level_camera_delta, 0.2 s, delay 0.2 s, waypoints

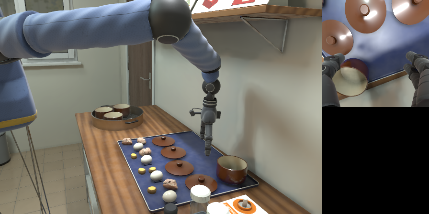R 215 471 992, -1 100 0, 12 0 99, 138, tips 0 -82 177, 15 79 179, -15 80 178. Base. Camera 599, 0 29 96, 100 -2 0

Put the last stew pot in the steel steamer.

R572500429500499499501t500499500i500501500m500500500 B500500500
